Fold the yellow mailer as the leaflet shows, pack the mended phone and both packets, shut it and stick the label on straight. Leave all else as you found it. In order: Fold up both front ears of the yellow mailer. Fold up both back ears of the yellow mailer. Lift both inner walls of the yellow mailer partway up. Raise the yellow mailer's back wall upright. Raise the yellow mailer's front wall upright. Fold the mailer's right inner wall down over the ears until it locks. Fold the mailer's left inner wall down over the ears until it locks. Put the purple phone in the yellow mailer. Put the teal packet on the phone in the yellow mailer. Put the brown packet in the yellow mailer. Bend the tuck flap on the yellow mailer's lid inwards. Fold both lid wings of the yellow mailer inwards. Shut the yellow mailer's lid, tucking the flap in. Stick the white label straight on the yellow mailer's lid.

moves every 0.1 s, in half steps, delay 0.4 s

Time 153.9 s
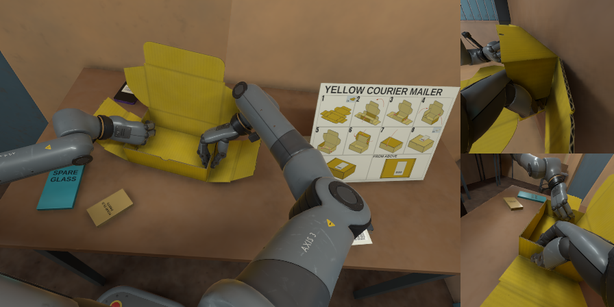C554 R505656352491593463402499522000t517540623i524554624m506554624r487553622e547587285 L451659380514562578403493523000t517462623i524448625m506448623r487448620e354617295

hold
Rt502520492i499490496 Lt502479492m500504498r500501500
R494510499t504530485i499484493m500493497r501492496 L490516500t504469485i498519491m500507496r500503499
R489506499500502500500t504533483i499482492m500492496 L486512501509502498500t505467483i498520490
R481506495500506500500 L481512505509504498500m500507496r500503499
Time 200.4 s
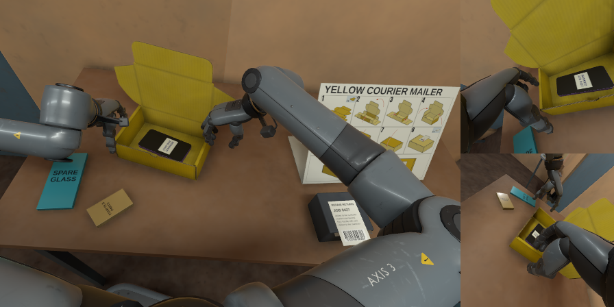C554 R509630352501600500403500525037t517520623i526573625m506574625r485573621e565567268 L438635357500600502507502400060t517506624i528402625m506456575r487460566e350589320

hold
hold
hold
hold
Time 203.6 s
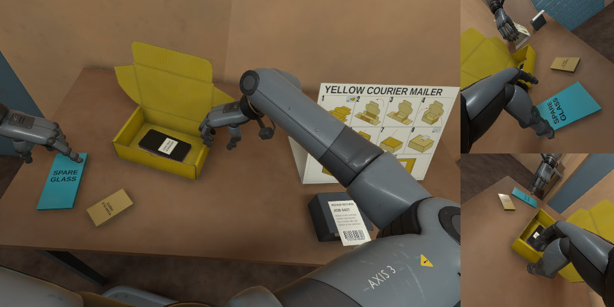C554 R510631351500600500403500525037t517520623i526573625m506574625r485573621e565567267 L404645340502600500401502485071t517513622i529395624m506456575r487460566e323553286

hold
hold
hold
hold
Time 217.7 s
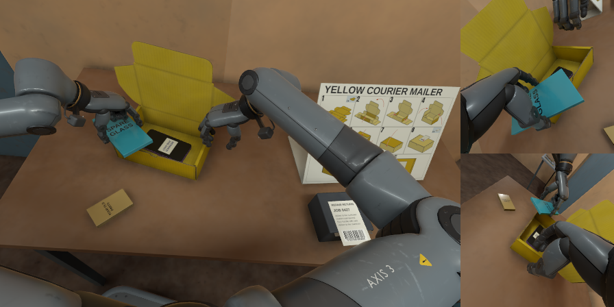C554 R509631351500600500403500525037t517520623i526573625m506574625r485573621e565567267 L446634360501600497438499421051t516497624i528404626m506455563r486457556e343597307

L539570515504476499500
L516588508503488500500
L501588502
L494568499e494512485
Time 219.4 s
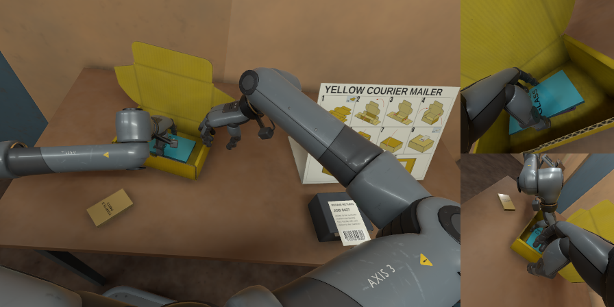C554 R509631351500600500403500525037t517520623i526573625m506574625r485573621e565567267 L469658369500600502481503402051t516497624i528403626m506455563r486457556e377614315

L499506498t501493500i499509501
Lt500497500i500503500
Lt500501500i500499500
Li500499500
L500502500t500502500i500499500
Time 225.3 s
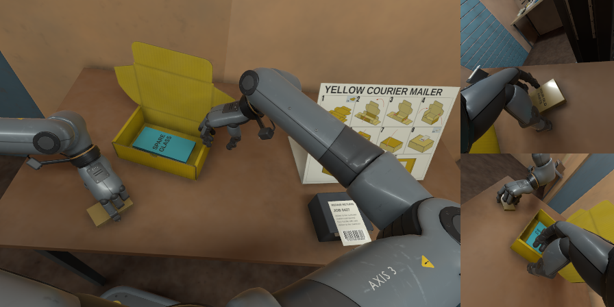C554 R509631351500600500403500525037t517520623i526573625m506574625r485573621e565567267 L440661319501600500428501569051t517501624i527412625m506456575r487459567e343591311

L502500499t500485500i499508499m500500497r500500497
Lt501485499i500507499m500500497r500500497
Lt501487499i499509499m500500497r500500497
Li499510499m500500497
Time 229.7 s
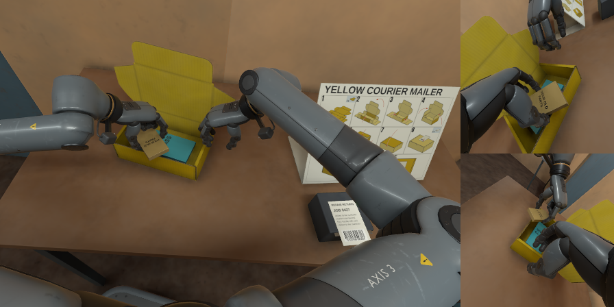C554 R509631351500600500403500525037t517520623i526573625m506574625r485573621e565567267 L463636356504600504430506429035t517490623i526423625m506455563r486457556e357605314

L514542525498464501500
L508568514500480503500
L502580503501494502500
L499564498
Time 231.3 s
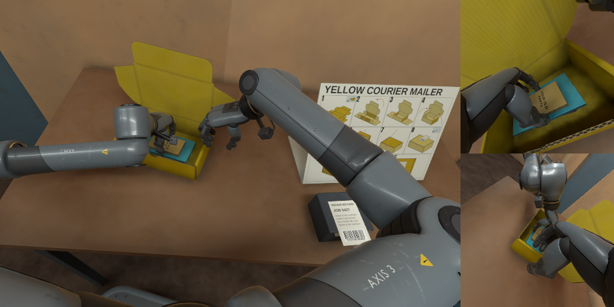C554 R509631351499600500403499526037t517520623i526573625m506573625r485573621e565567267 L469655369501600502481502402035t517491623i526423625m506455563r486457556e378614314

R491510504t500506499i500497499m500497499 L500412500t500502500i500498500
Rt501513497i499492498m500495499 L498394491504502499500t500505500i500493500m500501502r500501502e500476523
R500498497t500498500i500501500m500499500 L501392484510504497500t500505500i501491500m500500506r500501505e494476522
Rt500494502m500501501 L497394477519506495500t500502500m500500506r500501505e488482514
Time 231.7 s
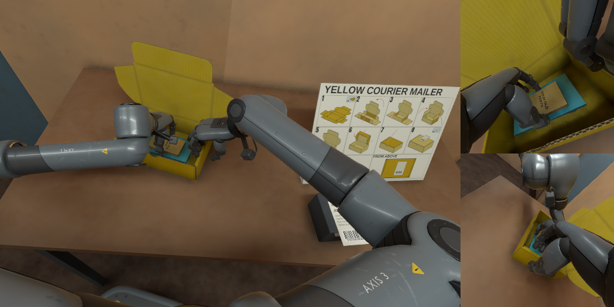C554 R500641349492600502405492532025t517527623i525568624m506570624r485569621e565572265 L469653369500600502481502402038t517493623i526421625m506455563r486457556e378614315

Rt499491502 L495396474528508494500m500500506r500501505e483484511
L495398474534508492500m500500505r500501505e482482509
Ri500500501 L495398481534508492500i500499500m500501504r500501505e483480511
L499398498536506491500m500501503e488476514
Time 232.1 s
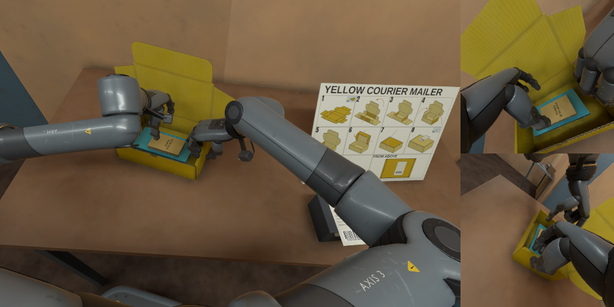C554 R500641349492600503405491531018t517531622i525565624m506567624r485568621e565573266 L469630367502600508479508403046t517497623i527413625m506456567r487458560e377610319

L499402518536504491500m500500502e491472517
L501414544536502491500e491470517
L504430565534500492500e493472518
L505452569528500494500
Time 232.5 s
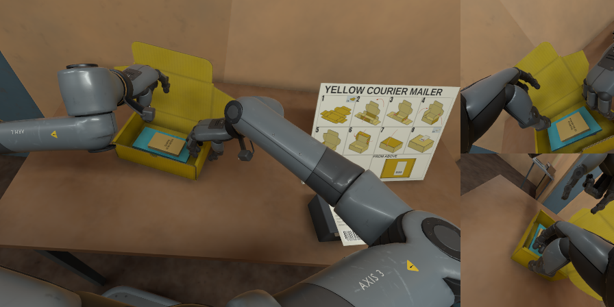C554 R500641349492600503405491531026t517525623i525568625m506568625r485568621e565573266 L468607363510594532475534409046t517497623i527411625m506456574r487460566e373606321

L508470560522500493500
L505486534514500495500
hold
hold
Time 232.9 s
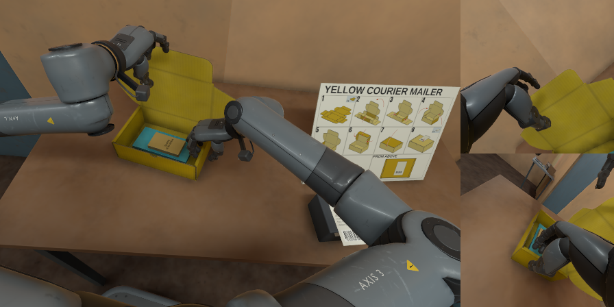C554 R500641349492600503405491531026t517525623i525568625m506568625r485568621e565573266 L469589375516582555477558422047t517497623i527411625m506456575r487460567e371600325

hold
hold
Lt500502501i500497501m500500504r500500501
Lt500507500i501492500m500498520r500501513
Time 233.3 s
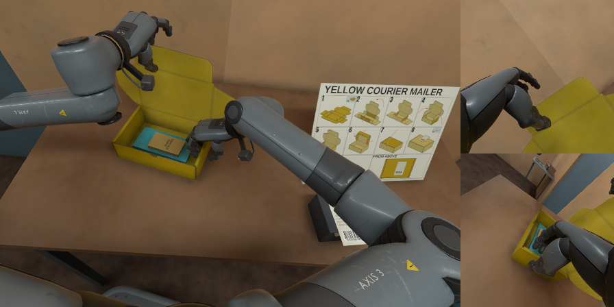C554 R500641349492600503405491531026t517525623i525568625m506568625r485568621e565573266 L470586381518576562478564427047t517497623i527411625m506456575r487460567e371598326

L500500500t500512499i501490500m500477541r500487540
Lt500513498i501487498m500445542r497456551
Lm500448525r495440538
Lm500462507r496450513
Lm500483500
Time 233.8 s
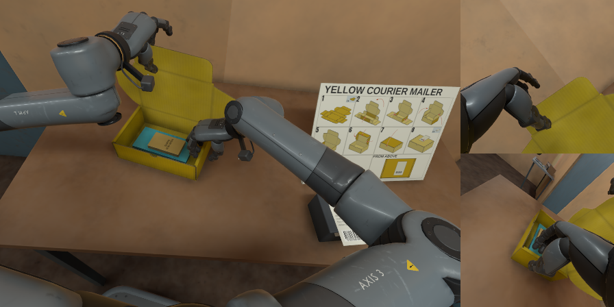C554 R500641349492600503405491531026t517525623i525568625m506568625r485568621e565573266 L470586381519576562478564427051t516500624i528407625m506457583r487461571e371598326

Lr499489498
R502500499 L502504503t501498500i499507501m500503499r500499499
R508506501 L513524518t501496501i499508501r500502499
R517512502 L524548532t500494502m500505500r500503499
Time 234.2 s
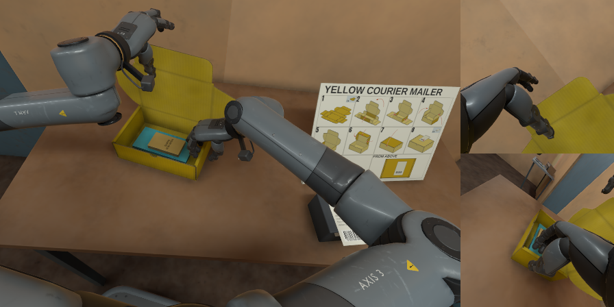C554 R500641349492600503405491531026t517525623i525568625m506568625r485568621e565573266 L470586381519576562479564427096t516512622i529395624m506401625r483404623e371598326

R514514502 L523562543501498502500t500494501i500501500m500501500r500505500e513510498
R506512501 L517566549504498499500t500490502i500502501m500501501e508508497
R500510500 L513554550516500495500t500498500i500500501m500503500r500502500
L512544549527500492500t500498500i500503500m500502500r500501500
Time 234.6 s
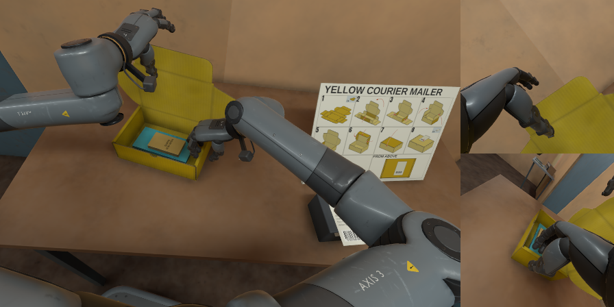C554 R500642349492600503405491531026t517525623i525568625m506568625r485568621e565573266 L471588383519576562479565427095t517510622i528401625m506398624r482397621e372599326

Ri500501500 L509530536528500491500t500493501i500506500m500503500
L505522516528500491500t500494501i500504500m500501500r500505500
L498518497527500492500t500503499i500496499r500500499
R500510500 L494524485525502493500t500506499r500499500
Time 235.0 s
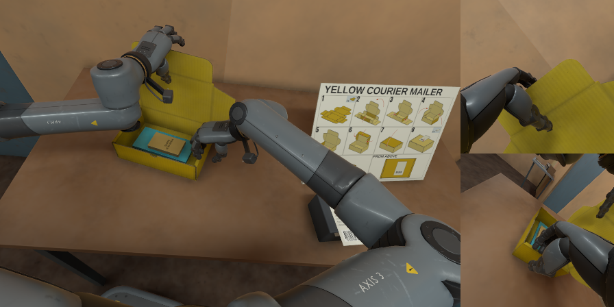C554 R502643349491600503405491531026t517525623i525568625m506568625r485568621e565574265 L476601393519572566480569430084t517502624i528403625m506400625r483402621e375601325

Ri500501500 L494536482524500495500i500498500e489512488
Rm500501500 L494546485518500497500t501503500
L496560491514500499500t501501500i499508503
Ri500502501 L498572497510500500500t501499500i499514505
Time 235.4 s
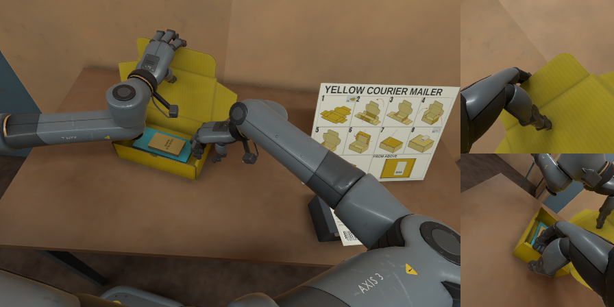C554 R502643349491600503405491531026t517525623i525568624m506568625r485568621e565574265 L477604397523555580485583447081t516500624i528403624m506402625r483405621e375605322

L498562504509500498500t500498500i498515505
L499544506i499511503
L499528506503498500500i499508502
L499512506
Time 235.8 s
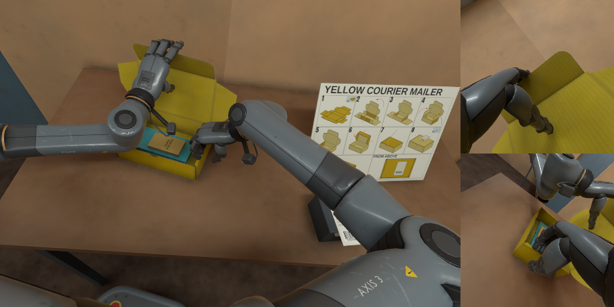C554 R502643349492600504406491531026t517525623i525568624m506568624r485568621e565575265 L476609392526542587489591460093t517506624i529392621m506402625r483402621e374608319

hold
hold
hold
R514484502502498499500t500494500i501508500m500506500r499506500 L496478495494500502500t500494500i500498500m500506500r500505500
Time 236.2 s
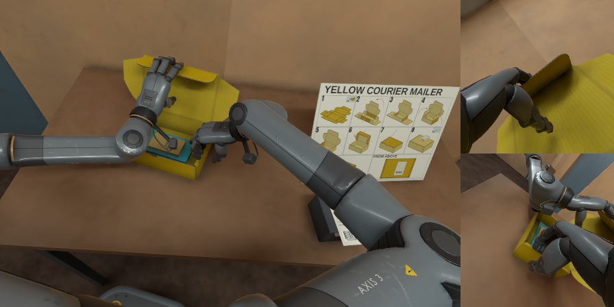C554 R502643349491600503405491531027t517525623i525568625m506569625r485568621e565575265 L476618392526537589490593465085t517504624i528404626m506402625r483402621e375610318

R524460502509496498500t500491500i501513500m500511500r499509500e512472483 L491450482491500504500t500489500i500497499m500511500r501511500e476488501
R521458514526490498500t500492500i501509500m500508500 L482428463491500504500t500488500m500512500r501511500e466486498
R518472527543486497500i500502500 L473420445490500503500t500489500i500497499m500512500r501511500e461488492
R517480529552486498500 L463426435491498502500t500498500i500501500m500503500r500502500e456492485
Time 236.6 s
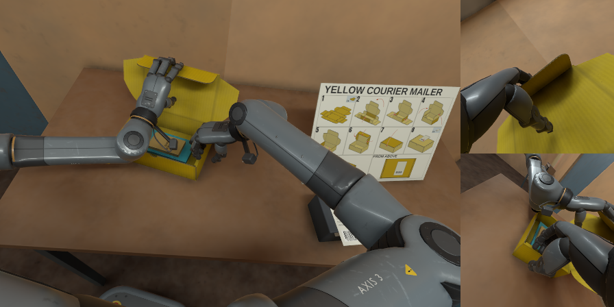C554 R502643349491600503405491531027t517525623i526569625m506569625r485569621e565575265 L476617392526537589490593464085t517504624i528404626m506402625r483403621e375610318

R520482530553486500500 L458436434491498504500t500490500i499509501m500502500e458492484
R522480526553488497500 L462444453481494512500t499500500i500502500m500502500r500502500e476488498
R520478523554488494500 L472448476470490523500t500497500i500505500m500505500r500505500
R520480520552484493500 L478456494463492531500t500498500i499508500m500505500
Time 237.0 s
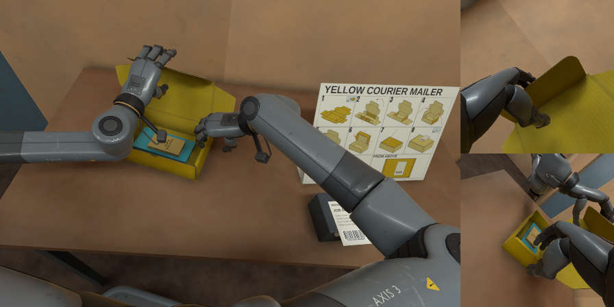C554 R507635354492596526403486520045t517516623i526579625m506578625r485577621e567571261 L471602383525545586487589457065t517490624i528400625m506417625r484416621e368608317

R519482518551482491500 L479464506462498536500i499510500r500504500
R518482517550480490500 L472470513466506538500i499510500r500503500
R516484518550478493500 L465472517469512539500i499509500
R516484518551476494500 L453478521473522538500t501487498i500504500m500504499
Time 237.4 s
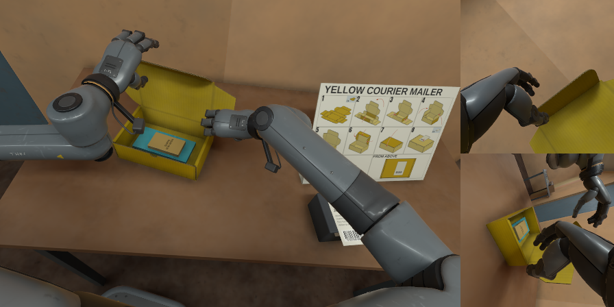C554 R512630361490578561401484504045t517516623i526578625m506578625r485577621e569573253 L463591374515562577479578441057t517487624i528407625m506420625r484419621e363605317

R517486522546478495500e480558497 L448484524480534533500t500499500m500500499
R516490538535484496500e477548523 L441492528487542525500t500498500i500504499m500501500
R512492549523488497500e476536541 L433500528492546519500t499506501i500502500m500498501
R504496535512494499500 L430508530494550512500
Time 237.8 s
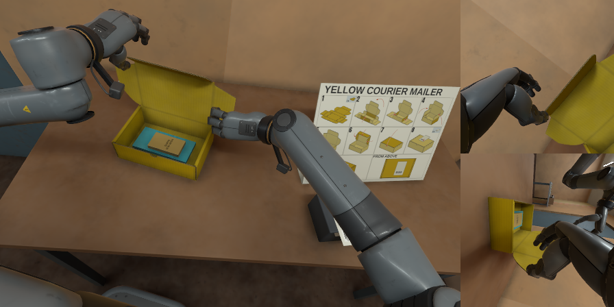C554 R515625365482551584402492483045t517516623i526578625m506578625r485577621e568582247 L456585376497581558455551427046t517484624i527420625m506423625r485422621e364597323

L435514530496552508500t500503500m500499500
R500500500 L444520525503552510500
L456526521508550511500
L466532521514548512500
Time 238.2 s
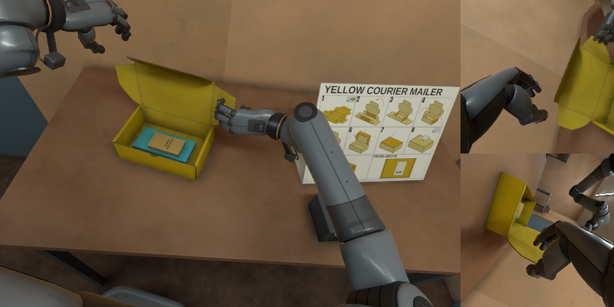C554 R518622374472531591404500471045t517516623i526578625m506578625r485577621e563593251 L442585383499586551425533443043t517482624i526422625m506423625r485422621e347586318

L473538518520546513500
L480542513524544512500
L484544509528542511500
L492546506530542510500
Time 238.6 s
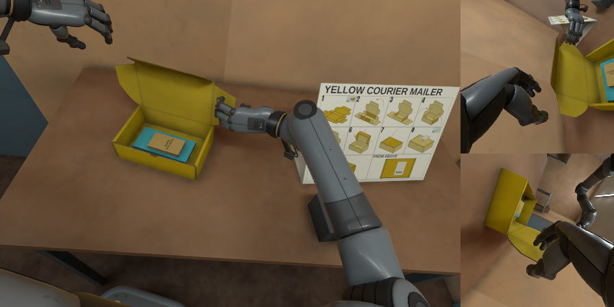C554 R518622374473531591404500471045t517516623i526578625m506578625r485577621e562594252 L431590388512585552407527477045t517484624i526422625m506423625r485422621e333576307

L496550505533540507500
L498552504535540503500
L500552503536538501500
L504550502536538498500
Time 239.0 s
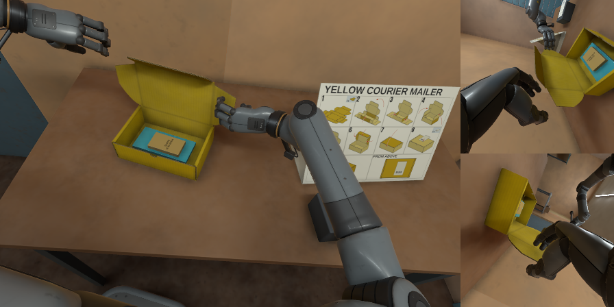C554 R518622374473531591404500471045t517516623i526578625m506578625r485577621e562594252 L427599391525575561403520514045t517484624i526422625m506423625r485422621e331574304

L506552501536538495500
L508554504536538491500
L510550510534536489500
L517538525527528489500
